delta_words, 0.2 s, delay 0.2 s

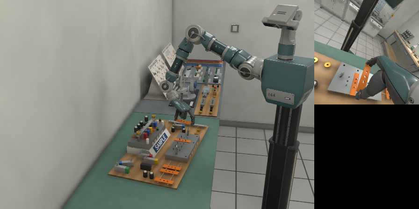R 144 799 1711, 2 100 0, 85 -1 -53, 91, tips 15 -7 124, 23 99 126, 6 100 125, -10 42 57, -22 42 52. Base. Camera 959, 0 38 93, 100 1 0

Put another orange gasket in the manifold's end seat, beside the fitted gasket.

R right 7 down 29 away 19 ccw 10 close 15t500505501i500496501m500499500r500500500l500500500 B500500500
